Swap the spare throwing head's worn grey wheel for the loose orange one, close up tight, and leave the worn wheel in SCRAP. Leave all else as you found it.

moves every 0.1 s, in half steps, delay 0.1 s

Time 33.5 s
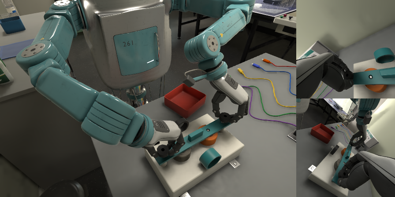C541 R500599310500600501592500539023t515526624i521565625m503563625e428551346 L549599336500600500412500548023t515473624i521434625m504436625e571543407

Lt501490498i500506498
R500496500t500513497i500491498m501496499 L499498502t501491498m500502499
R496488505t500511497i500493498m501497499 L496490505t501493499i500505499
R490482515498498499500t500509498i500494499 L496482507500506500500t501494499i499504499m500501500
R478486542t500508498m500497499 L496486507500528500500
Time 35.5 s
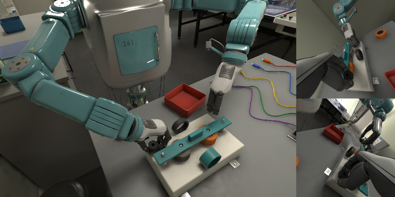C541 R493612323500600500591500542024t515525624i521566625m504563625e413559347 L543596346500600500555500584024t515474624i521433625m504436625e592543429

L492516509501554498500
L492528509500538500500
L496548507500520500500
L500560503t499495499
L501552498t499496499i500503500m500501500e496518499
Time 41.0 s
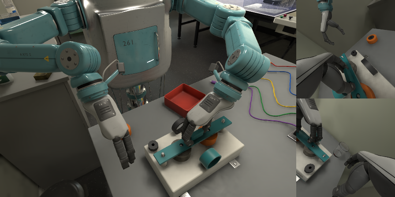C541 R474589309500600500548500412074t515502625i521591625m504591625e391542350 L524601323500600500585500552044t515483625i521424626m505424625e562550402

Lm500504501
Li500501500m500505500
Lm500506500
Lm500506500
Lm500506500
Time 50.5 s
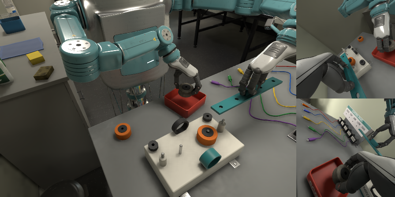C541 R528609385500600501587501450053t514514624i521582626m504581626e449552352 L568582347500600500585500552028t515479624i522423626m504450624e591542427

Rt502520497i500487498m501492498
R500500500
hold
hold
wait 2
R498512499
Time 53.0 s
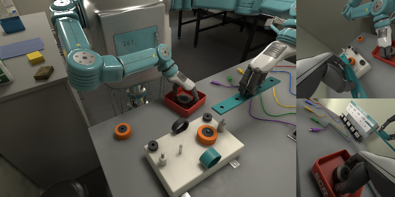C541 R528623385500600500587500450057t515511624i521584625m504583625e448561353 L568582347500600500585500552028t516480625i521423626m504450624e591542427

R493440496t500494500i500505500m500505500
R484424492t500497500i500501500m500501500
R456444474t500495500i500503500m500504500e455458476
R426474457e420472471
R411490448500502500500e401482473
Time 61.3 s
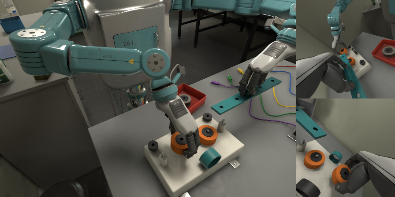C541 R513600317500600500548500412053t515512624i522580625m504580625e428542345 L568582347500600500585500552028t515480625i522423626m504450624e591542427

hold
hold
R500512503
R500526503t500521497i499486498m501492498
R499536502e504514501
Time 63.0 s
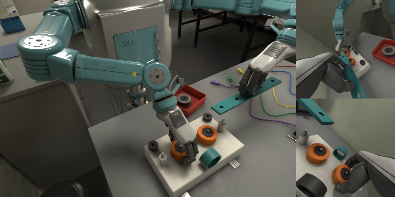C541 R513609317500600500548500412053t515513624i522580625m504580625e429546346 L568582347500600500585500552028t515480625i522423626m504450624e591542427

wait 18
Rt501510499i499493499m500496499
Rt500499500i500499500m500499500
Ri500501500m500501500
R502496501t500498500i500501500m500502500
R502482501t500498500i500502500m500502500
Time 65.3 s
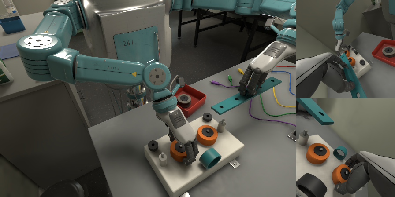C541 R513609317500600500548500412057t515511624i521583625m504582626e429546346 L568582347500600500585500552028t515480625i522423626m504450624e591542427

R500462500t500497500i500502500m500502500 L498500499
R493434499t500494500i500507500m500507500 L491500495
R483416496t500504500i500497500m500497500e478452498 L478502489
R449432486t500508500i500493500m500495500e449460496 L458506478
R416462480t500512500i500488500m500488500e416478498 L440508466
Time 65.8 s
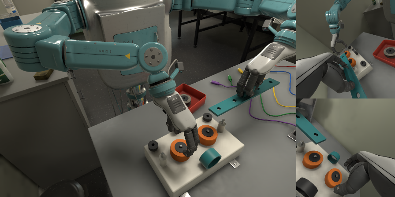C541 R510594317500600499548499412061t515509625i521585625m504585626e426539345 L565582345500600500585500552028t515480625i522423626m504450624e590542426

R395482476t500503500i500498500m500499500e398488504 L425508456500498500500
R391488475t501509499i499495499m500497499 L414508453
R395492476t500502500i500497500m500497500 L413510452
R404494478t500504500i500496500m500496500 L416512451499500502500
R426494483t500510498i500492499m500494499 L417510453
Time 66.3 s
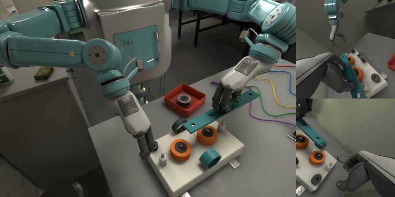C541 R483590311500600499548500412041t515520624i521575625m504577625e401536347 L543585333500600500585500553028t515480625i522423626m504450624e580542414

R452494489t500501500i500499500m500499500 L420510455
R477496494t500498500i500501500 L437514463
L455520473e461502475
Re500494500 L471530484
R502500501 L483536489
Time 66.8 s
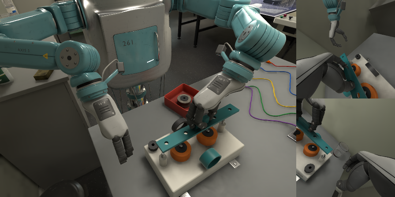C541 R474589309500600500548500412039t515520624i521574625m504574625e391537350 L526589324499600500585501553028t515480625i522423626m504450624e565544404

L491534495
L496526499
L500514500
hold
hold
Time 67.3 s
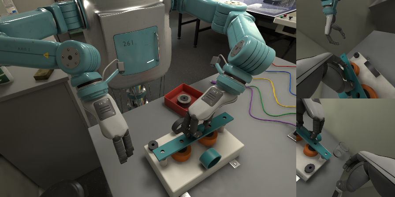C541 R474589309500600500548500412040t515520624i521574625m504575625e391536350 L525596323499600499585501553028t515480625i522423626m504450624e562547402

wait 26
L502500501
hold
L502502501499498502500
L499506502
L500508500500500500500
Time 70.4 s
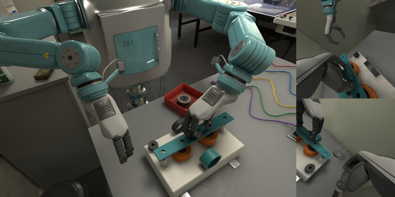C541 R474589309500600500548500412040t515520624i521574625m504575625e391536350 L525596323499600499585502553028t515480625i522423626m504450624e563547403

L500510500
L498510499
L500510500
L500508500
L500510500
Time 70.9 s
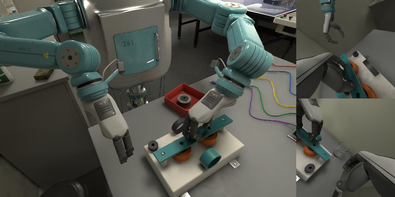C541 R474589309500600500548500412040t515520624i521574625m504575625e391536350 L525599323499600499585502553028t515480625i522423626m504450624e563549403

L500510500
L500510500
L500508500
L500508500
L500508500
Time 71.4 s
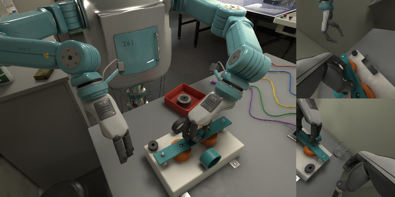C541 R474589309500600500548500412040t515520624i521574625m504575625e391536350 L525601323499600499585502553028t515480625i522423626m504450624e563550403

Lt503490498i499510498
L500500500t503488498i499512498m500501500
Lt503486497i499513497m500502499
Li499513498
hold
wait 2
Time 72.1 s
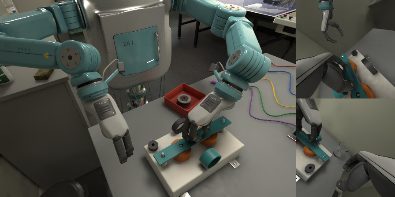C541 R474589309500600500548500412040t515520624i521574625m504575625e391536350 L525601323499600499585502553027t516479624i521423625m504451623e563551403

Lt502487498
Lt501494499i500506499
L500498500t500501500i500499500
Lm500499500
R500500500500498500500 L500498500t500502500i500498500m500498500
R503500503500492500500 L500486500t500502500i500498500m500497500
R508502506500482500500 L503470503t500503500i500497500m500496500
R515504513500466500500 L513460519t500508500i500492500m500484502
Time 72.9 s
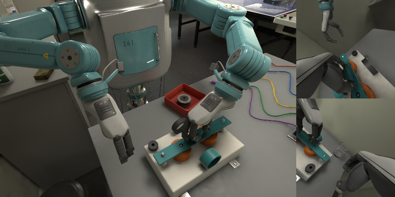C541 R474589309500600500550500413040t515520624i521574625m504575625e391536350 L525600323499600499585502553032t516481624i521420625m504450623e563550403

R523506516500452500500 L524458540t500509500i500490500m500479502
R526506519500444500500 L540474561t500505500i500493500m500475502
R528506520500438500500 L550494578501498498500t500494500i500506500m500489501
R528506520500436500500 L553508583i500510500m500496500e579498570
R529506521500438500500 L550508578503500500500i500510500e565496566
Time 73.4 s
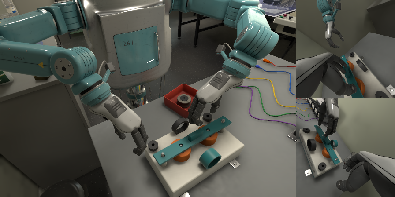C541 R480590313499600500582500443040t515520624i521574625m504575625e391538350 L533592335500600499584501554055t516488624i521412626m504424625e578547413

R528508523500438500500 L535506558i500506500
R528506520500436500500 L522504536i500505500
R528508520500436500500 L510502516i500504500
R528508520500438500500 L503500505
R525506520500440500500e551512488
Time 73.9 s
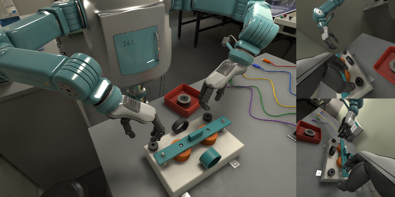C541 R487592319500600500600500498040t515520624i521574625m504575625e399543347 L541594349500600500584501554042t516481624i521424626m504425625e589547425

R523504519500444500500e552508491
R520504514500458500500e544506494
R512504507500474500500
R505502504499488502500
hold
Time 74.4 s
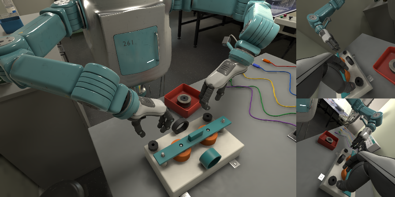C541 R493593323500600500591500541040t515520624i521574625m504575625e411545345 L541594349500600500584500554041t516481624i521425626m504425625e589547426

hold
R498500499500500500500
hold
hold
hold
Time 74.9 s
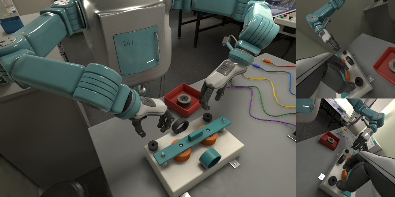C541 R493593323500600500591501542040t515520624i521574625m504575625e411545345 L541594349500600500584500554041t516481624i521425626m504425625e589547426

R501514498 L500514500
R501528498 L501528498
R501546496 L501544498
R502556494 L500554500
R501554496 L500554500
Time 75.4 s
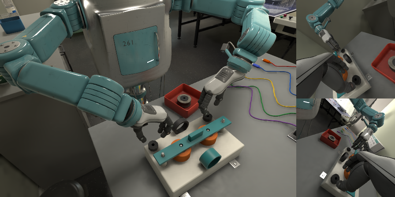C541 R493601323499600500591501542040t515520624i521574625m504575625e412548345 L541601349500600500584500554041t516481624i521425626m504425625e589549425

R500546500501500498500 L500546500
R500538500 L500538500
R500530500t500502500i500498500m500497500 L500530500t499498500i500504500m500502500
R500516500t500505500i500496500m500495500 L500518500t499495500i500506500m500505500
R500508500m500495500 L500506500i500506500
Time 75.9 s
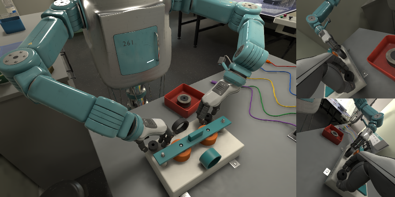C541 R493611322500600500591500542038t515520624i521573625m504573625e413555346 L541611349500600500584500554039t515481625i521427626m504426625e588556426

Rt500504500i500496500m500495500 Lt500495500i500506500m500505500
Rt500503500i500496500m500495500 L500500500501500498500t500495500i500506500m500505500
Rt500503500i500496500m500495500 Lt500495500i500506500
Rt500503500i500496500m500495500 Lt500500499i500502500m500505501
Rt500499500i500501500m500495500 Lm500505500
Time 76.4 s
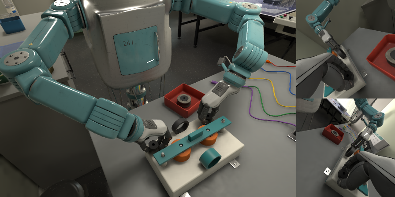C541 R493612322500600500591500542026t515526624i521568625m504565625e413555346 L541612349500600501584499554026t515475625i521434626m504434625e588556425

Rm500495500 Lm500505500
Rt500501500i500499500m500499500 Lm500506499
Rt500507499i500496499m500500499 Li500503499m500500499
Rt500509498i500495499 Lt501495500i500505499m500501500
Rt500507499m500499499 Lt501490499i500507498m500501499
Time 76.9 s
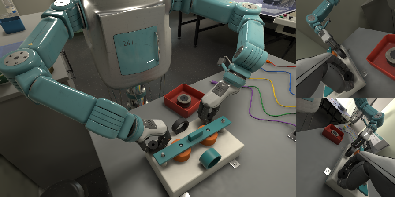C541 R493612322500600500591500542025t515526624i521567625m504563626e413555346 L541612349500600500584499554026t515477624i521435626m504438625e588556425

Rt500507498i500496499m500497499 Lm500502499
Rt501508499i499494499 Lt500490498i499507498m500503499
R500498500t501509498m501496499 L500498500i499508498
R500486500 L500484500e503486500
R500470500e495478496 L500466500e504476501
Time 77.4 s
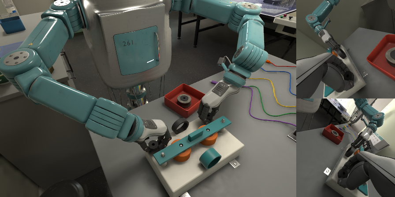C541 R493611322500600500591500542023t515527624i521567625m504563625e413555346 L541611349500600501584499554023t515476624i521436626m504439625e588556425

R500444500i500494499 L500436500e506466499
R503426497t500510498 L500418497500496500500e506458499
R513436472i500493498 L504438493500474500500
R526458446 L508472491500450500500
R530482442 L510490488500438500500
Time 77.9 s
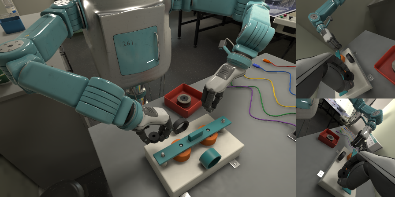C541 R496596316500600500591500542023t515527624i521566625m505563625e419547345 L542596347501600500573499569023t515476624i521436626m504439625e591546427

R525498451t501512497i499493498m500496498 L509496489499436502500t501489498m500503499
R513510472t501513497i499492498 L506498489499434502500t501487498i499509498m500504499
R505516488 L505498488500432500500t501486497i499510497
R501512496497502500500i500492498 L506498487500432500500
L509500486499434502500
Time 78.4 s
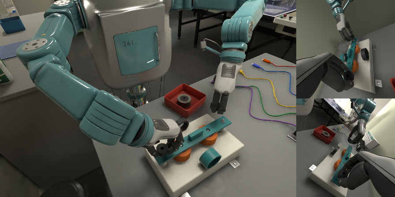C541 R499598310500600501591500541023t515527624i521566625m504563625e429548346 L544595345501600500526499597023t515475624i521436626m504439625e591542428

L509500486499434502500i500510497e482492475
L509500486500432500500e475492467
L509500486500432500500e471494463
L509500486500434500500e468494463
L509500486500434500500
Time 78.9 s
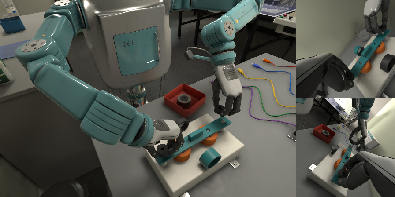C541 R499598309500600500591500541023t515527624i521566625m504563625e428548346 L546595341500600500465500594023t515475624i521436626m504439625e586540421

L507500488500434500500
L507502488500434500500t501488497i499509497
L507500488500436500500t501486496i499510497
L504502493500446500500t501488497i499509498e457502464
L501504496498458499500t501486496i500510497e466498475
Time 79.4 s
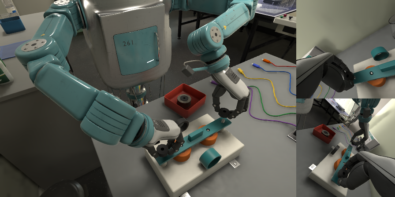C541 R499598309500600500591500541023t515527624i521566625m504563625e428548346 L549595338500600500418500558023t515475624i521436626m504439625e575540411

L504510495498476499500t501491498i500507498m501502499
L505514494
hold
L501504498
hold
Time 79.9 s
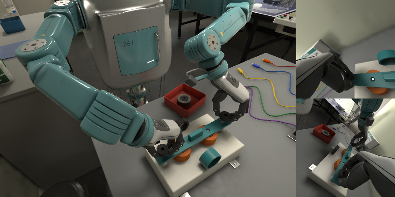C541 R499598309500600500591500541023t515527624i521566625m504563625e428548346 L549597336500600499411500545023t515476624i521436626m504439625e570541407

hold
R501504498 L500506500
R501508498502498501500 L498510499502502501500
R501508498 L500508497
R501506498 L501504498
R501504498
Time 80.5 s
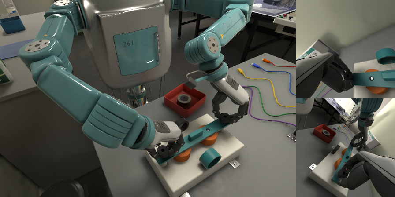C541 R500599309500600500591500542023t515527624i521566625m504563625e430549346 L549599336500600500411499546023t515476624i521436626m504439625e570542407

R502502501t502513497m500496499 L502502501
R500502503
L500502503
R497500500 L499500502t501489498
R497500500 L497500500
